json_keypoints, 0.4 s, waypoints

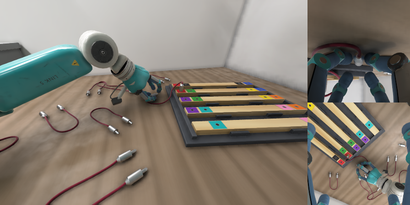R 372 -192 367, 0 0 -100, 0 100 0, 126, tips 0 -73 123, 72 0 123, 0 72 123, -72 0 123. L 528 -21 21, 41 -57 -71, 28 82 -50, 26, tips 0 19 123, 20 0 124, 0 -20 124, -20 0 124. Base. Head -3 32. Camera 167 -5 198, 85 -4 -52, -5 -100 0
{"right": {"points": [371.9, -192.7, 486.7, 371.7, -265.5, 366.5, 371.7, -119.4, 366.9], "thumb": [0.0, -72.6, 123.2], "index": [72.4, 0.0, 123.3], "middle": [0.0, 72.4, 123.3], "ring": [-72.4, 0.0, 123.3]}, "left": {"points": [477.7, 48.2, 105.8, 533.9, -2.1, 9.6, 521.2, -39.4, 32.6], "thumb": [0.0, 19.0, 123.3], "index": [20.0, 0.0, 123.5], "middle": [0.0, -20.1, 123.6], "ring": [-19.9, 0.0, 123.5]}, "base": [0.0, 0.0, 0.000], "head": [-0.052, 0.550]}

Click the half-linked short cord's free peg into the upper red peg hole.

{"right": {"points": [372.1, -192.8, 486.7, 371.9, -265.5, 366.5, 371.9, -119.4, 366.8]}, "left": {"points": [477.4, 48.1, 100.9, 529.8, -12.7, 11.1, 524.3, -29.0, 21.2], "thumb": [0.0, -7.0, 107.8], "index": [-15.9, 0.0, 99.0], "middle": [0.0, 15.4, 99.4], "ring": [15.6, 0.0, 99.3]}}
